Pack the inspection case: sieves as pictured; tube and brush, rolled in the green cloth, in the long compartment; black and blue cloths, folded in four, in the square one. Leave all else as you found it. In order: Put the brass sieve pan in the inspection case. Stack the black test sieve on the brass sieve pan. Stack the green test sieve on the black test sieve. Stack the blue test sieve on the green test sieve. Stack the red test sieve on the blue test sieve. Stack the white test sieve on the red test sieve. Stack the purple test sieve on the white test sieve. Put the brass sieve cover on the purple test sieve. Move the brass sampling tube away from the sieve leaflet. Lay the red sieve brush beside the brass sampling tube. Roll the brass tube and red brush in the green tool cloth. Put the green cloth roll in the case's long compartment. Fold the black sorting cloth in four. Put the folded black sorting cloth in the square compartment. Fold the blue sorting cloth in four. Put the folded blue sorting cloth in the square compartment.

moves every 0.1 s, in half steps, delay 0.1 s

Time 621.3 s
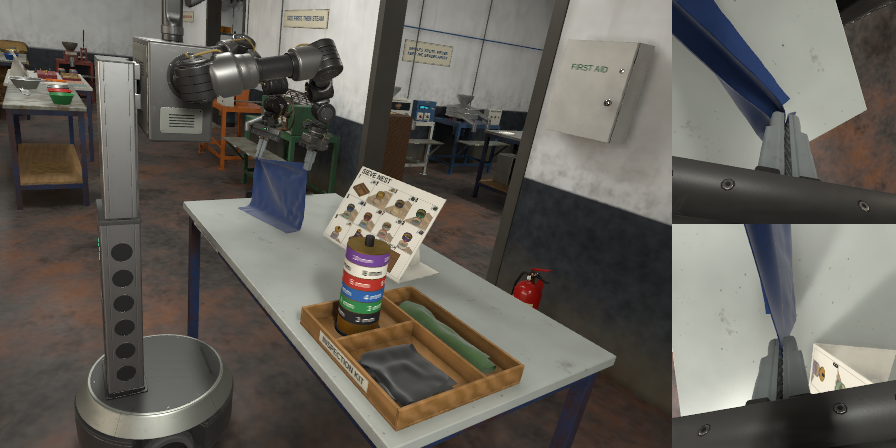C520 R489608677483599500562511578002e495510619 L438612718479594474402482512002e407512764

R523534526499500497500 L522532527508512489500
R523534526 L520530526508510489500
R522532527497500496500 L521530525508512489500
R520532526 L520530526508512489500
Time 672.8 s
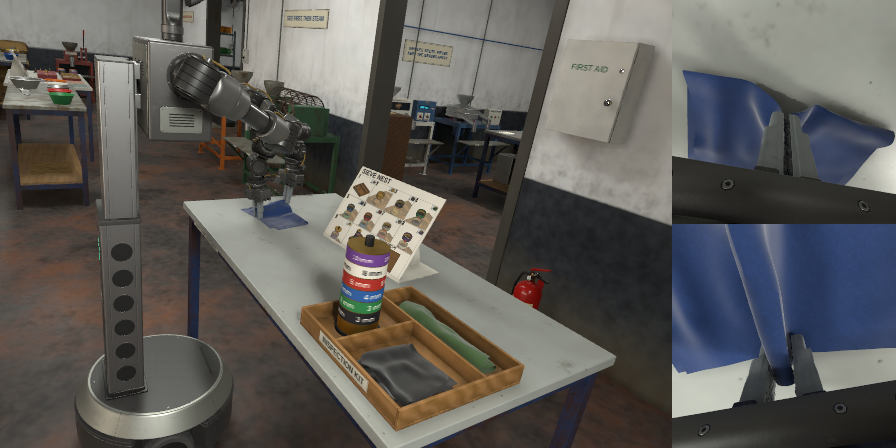C520 R445666694507599507570500429016e467573640 L469655718493599492573500432003e424560745

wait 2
R500500500500500500496
R500500500500500500496
R500500500500500500504
hold
R500500500500500500490
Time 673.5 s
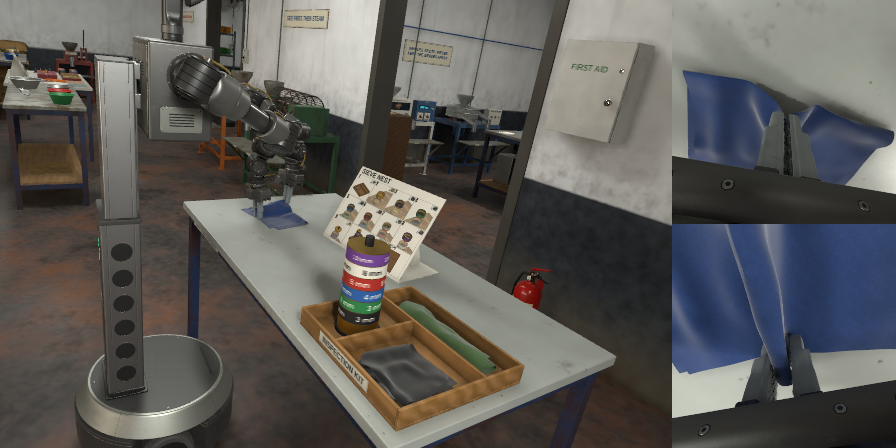C520 R444666694507599507570500429013e467573640 L469655718493599492573500432003e424560745

hold
R500500500500500500494
R501500498500500500494
R501500498500500500494
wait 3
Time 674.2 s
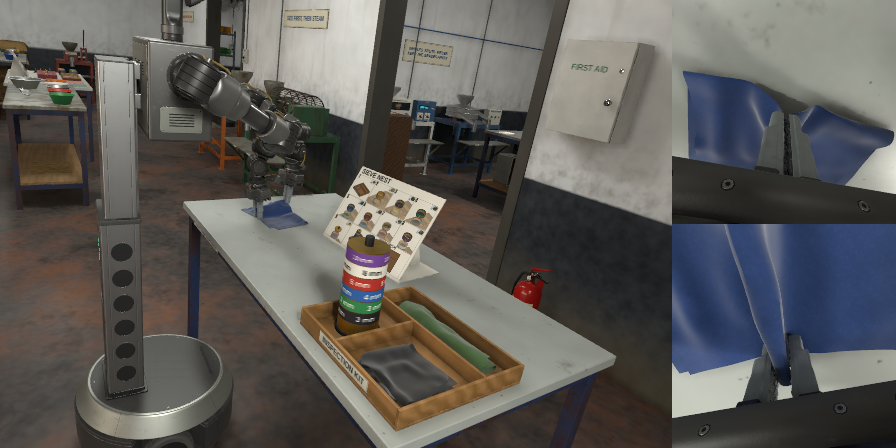C520 R445666694507599507570500429012e467573640 L469655718493599492573500432003e424560745

hold
R500496500 L500500500500504500500
R498490499 L500500500500510500500
R498482499 L500498500
R499476497500498500500
R501474498 L500496500
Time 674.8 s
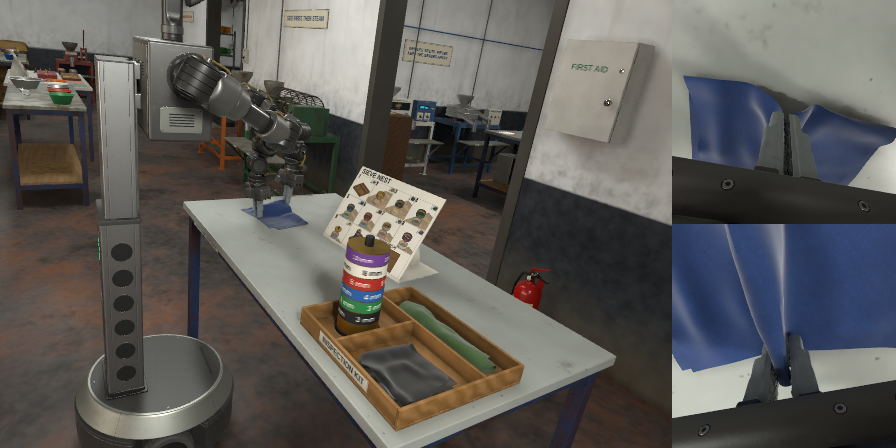C520 R444664693507599507570500429012e468572640 L469655718493599492570500429003e424559745

R501472498500498500500 L499494502500498500500
R501472498500498500500 L499490502500496500500
R501472498500496500500 L499488502
R501472498 L499486502500496500500
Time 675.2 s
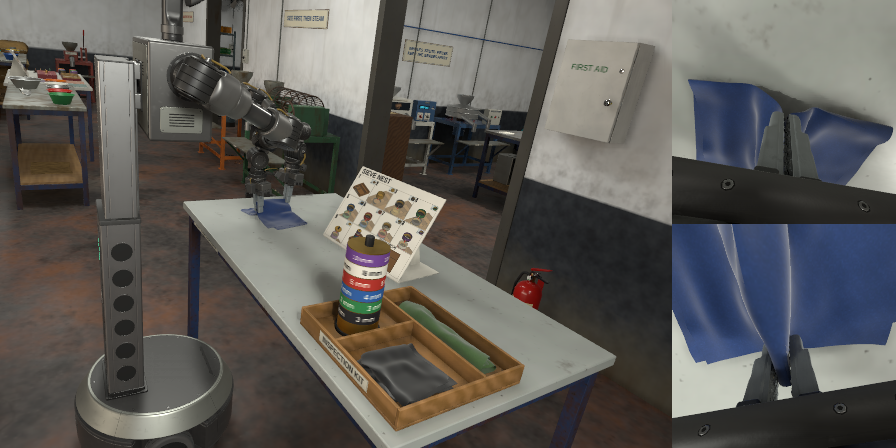C520 R445659693507599508571500430012e470570640 L469654718493599492571500430003e424559745

R500472500500496500500 L499484502
R501474498 L499484502500496500500
R499478497500496500500 L499484502
R499484497 L499488502
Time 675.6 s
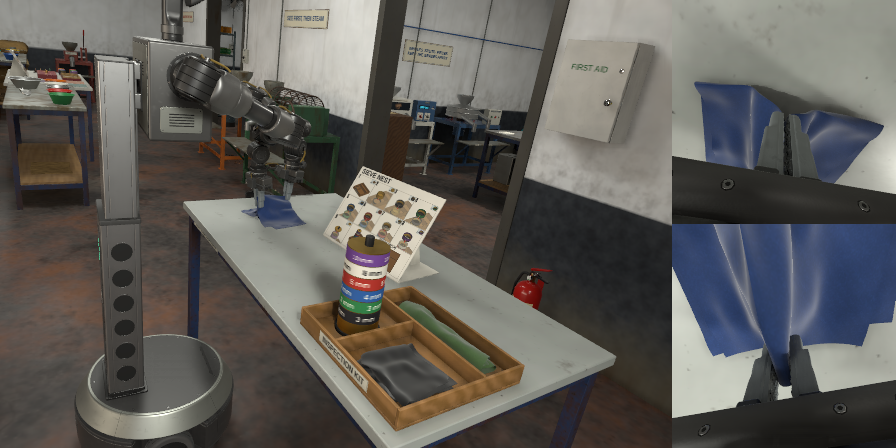C520 R445654693507599508573500432012e471567640 L469651719493599492573500431003e424557746

R501488498 L499490502502498501500
hold
R500496500
hold
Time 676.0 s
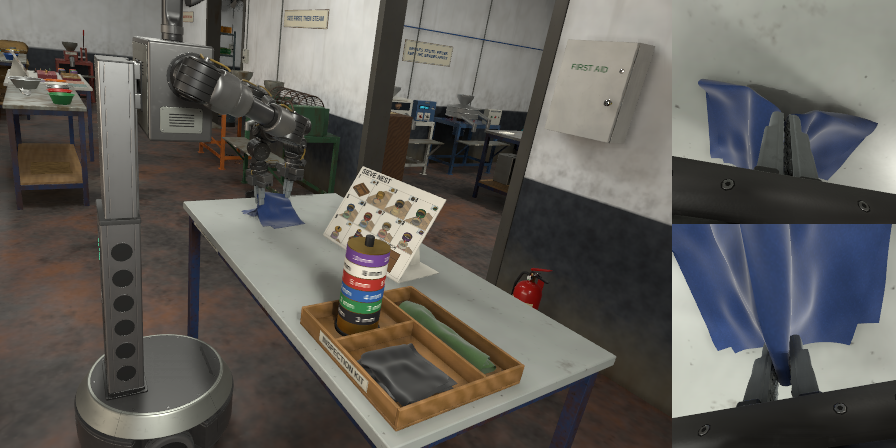C520 R445651693507599508574500432012e472565640 L468649719492599492574500433003e424556747

L502500501
hold
R498500499
R498504499
R498508499 L502502501
R498512499 L502504501
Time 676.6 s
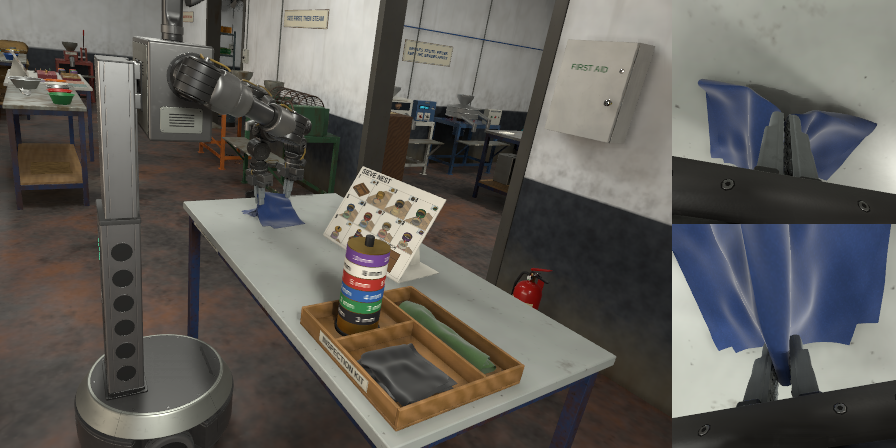C520 R445651693507599508574500432012e472566640 L469649719492599492574501433003e424556747

R499514502 L500506500
R499516502500502500500 L500508500
R499516502 L500508500
R499516502 L500508500
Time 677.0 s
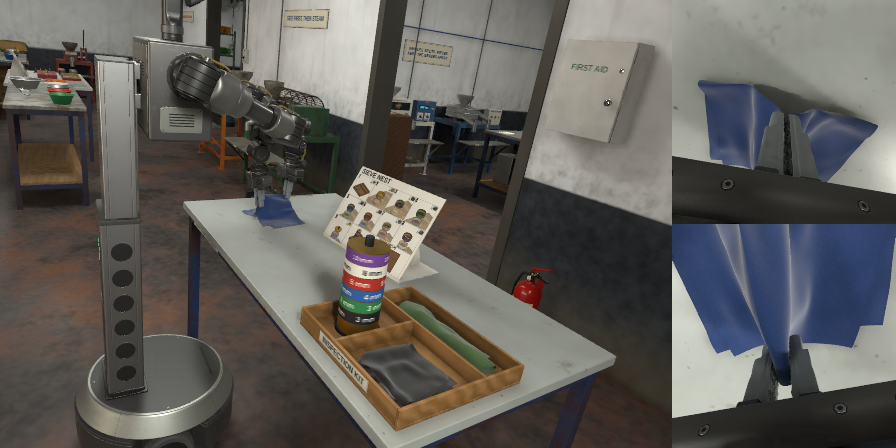C520 R445654693507599507573500432012e471568640 L469650719493599492574500433003e424557746

R499516502 L500506500
R500516500500502500500 L498506499
R500516500 L499506497
R499514502 L499506497
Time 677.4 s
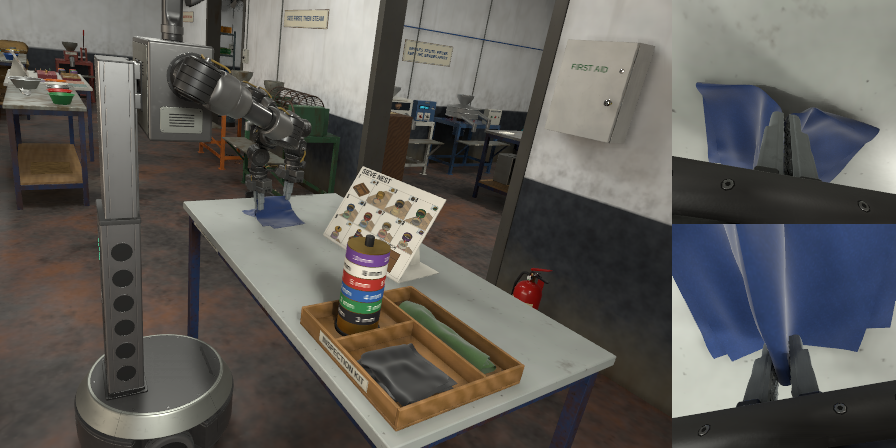C520 R445657693507599507573500431012e470569640 L469652719493599492574500433003e424558746

R499510502 L500504500
R499508502 L500502500
R500504500500502500500
hold
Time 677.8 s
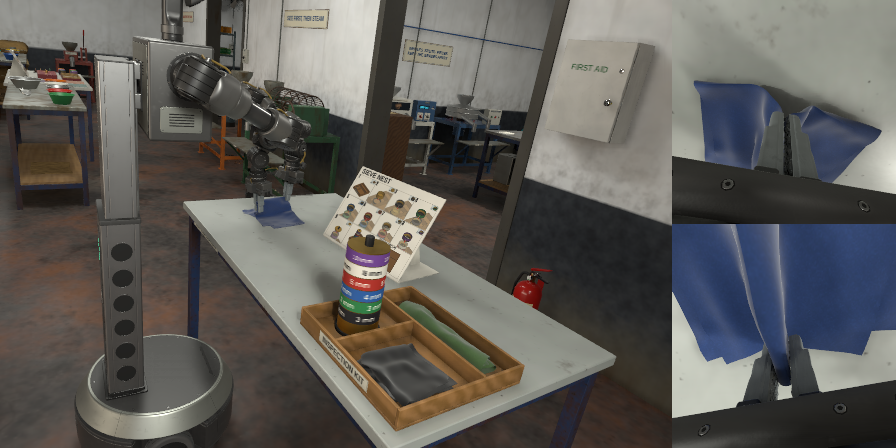C520 R445659694507599507573500431012e469570640 L469652719493599493574500433003e424558746

L500500500
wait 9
R500496500 L500498500
R500492500 L500496500
R498486499 L500492500
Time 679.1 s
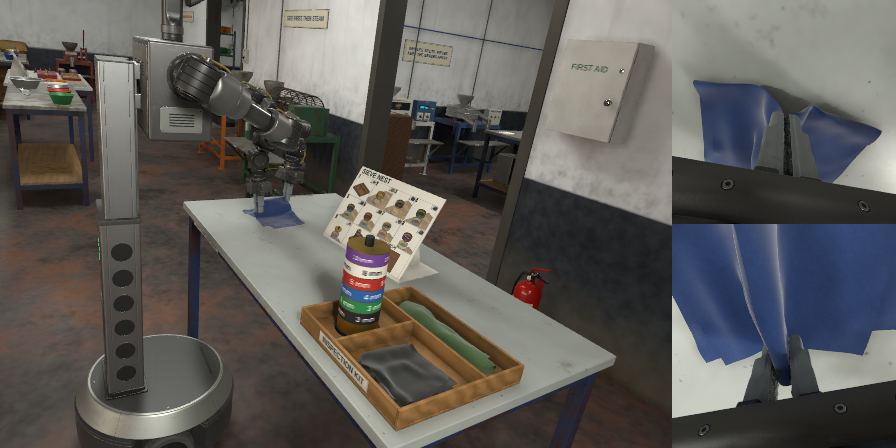C520 R445659694507599507572500431012e469570640 L469652719493599493574500433003e424558746

R498484499 L498490499
R498480499 L498490499
R499478497 L500490500
R499480497 L500490500
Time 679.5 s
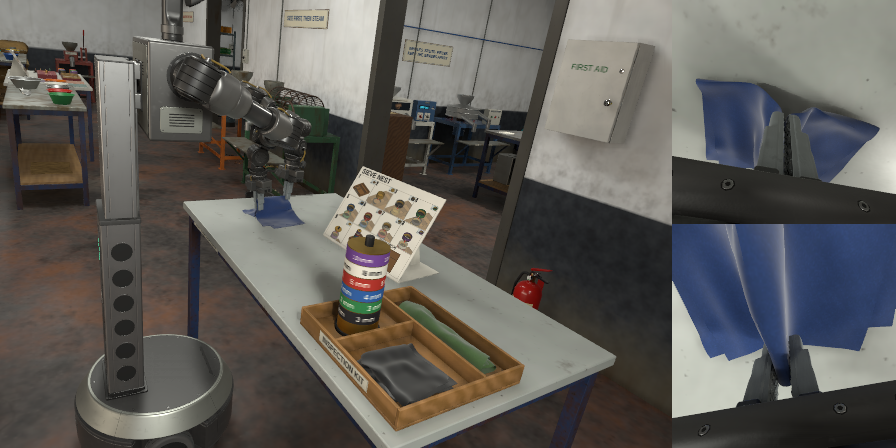C520 R445657694507599507572500431012e470569640 L469651719493599493574500433003e424557746

R500482500 L500492500
R500488500 L500494500
R498490499500500500512
L500496500
